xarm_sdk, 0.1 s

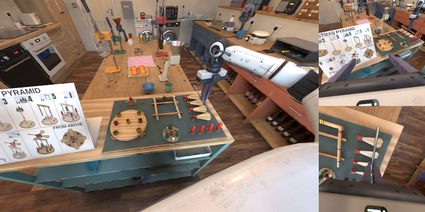R 474 -423 86, -10 1 -100, -11 -99 0, 7. L 306 344 261, 65 -51 -56, -54 -83 12, 128. Base. Head -21 47. Camera 145 -29 497, 64 -24 -73, -35 -94 0
right.set_servo_cartesian([473.9, -422.9, 85.9, 179.9, 5.7, -6.4])
right.set_gripper_position(46)
left.set_servo_cartesian([305.7, 344.2, 261.3, 167.8, -54.7, -23.2])
left.set_gripper_position(850)
base.move(0.0, 0.0, 0.0)
head.move(-20.6, 46.6)

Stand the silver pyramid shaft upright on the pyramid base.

right.set_servo_cartesian([486.4, -373.5, 113.3, 180.3, -2.9, 4.3])
right.set_gripper_position(2)
left.set_servo_cartesian([305.6, 344.6, 261.2, 167.8, -54.7, -23.2])
base.move(0.0, 0.1, 0.0)
